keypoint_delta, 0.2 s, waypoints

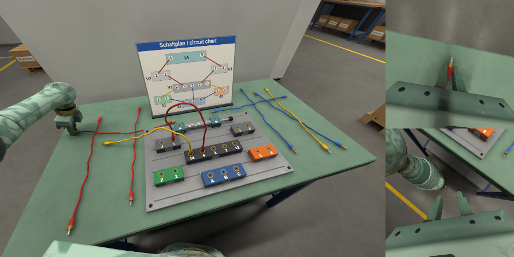R 432 317 25, -39 90 19, 43 -1 90, 34. L -555 483 426, -33 94 -7, -22 0 97, 13. Base. Head 6 47. Camera 498, 0 74 68, 100 0 0

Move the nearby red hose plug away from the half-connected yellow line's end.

R500500500 L500500499497501514503501487 B500500500
